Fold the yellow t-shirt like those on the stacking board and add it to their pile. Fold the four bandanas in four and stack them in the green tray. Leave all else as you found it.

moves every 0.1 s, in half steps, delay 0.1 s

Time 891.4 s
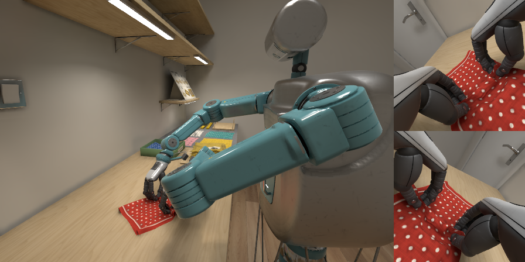C513 R460608419509598485436495424001t517543621i521559624m505560623e519530486 L476608401486598513585505552003t517457621i521441624m504439624e495553337

Rt499497501i500499500m500500501 Lt499503501i500501500m500501501
Rt499495502i500500501m500501502 Lt499504501i500499500
Rt499499500i500499499m500500501 Lt499500500i500501500m500502501
R503512505t500504499i500496499m500498501 L502510499t500495498i499504499m500503500
Rt500507498i500495498 Lt500493498i499505499
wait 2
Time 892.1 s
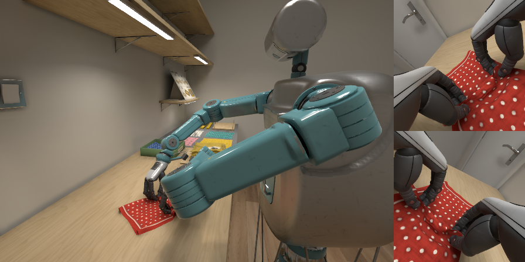C513 R460608419509598485436495424002t516541622i521558624m505558623e519530486 L476608401486598512585505552003t516459622i521442624m505440624e495553337

Ri500495498m499498500 Lm500503500
Lt501494498i500505498
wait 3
L504508499
R503510505
L502506500
R501508506
hold
R501506504 L502504499
Rt501506498
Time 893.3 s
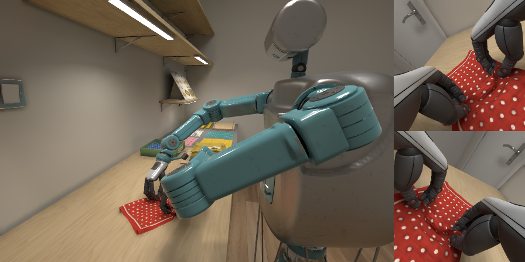C513 R460608419510598485436495424001t516542622i521558624m504558623e519530486 L476608401487598512585505552003t516459622i521443624m505440624e495553337

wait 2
R499502504 L502500500
R499498504 L502496500
R499492504 L500490500
R500486502 L500484500t500493498
